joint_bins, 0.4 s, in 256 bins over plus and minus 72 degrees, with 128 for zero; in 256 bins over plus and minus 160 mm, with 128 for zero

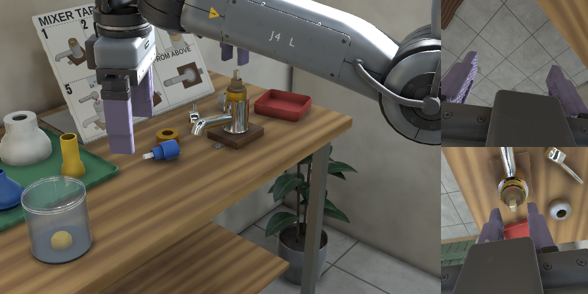R joints 0 48 -10 95 -83 -43 40, 345 -410 1045, 1 0 -100, 83 -56 0, 34. L joints 4 -2 -18 105 -3 -109 20, 426 114 1134, 0 0 -100, 0 -100 0, 94. Torso joints 744. Base. Camera 238 740 1453, 11 -87 -48, -99 -12 0

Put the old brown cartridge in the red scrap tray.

130 130 118 122 141 131 122 94 128 128 128 128 128 128 128 255 128 128 128 128
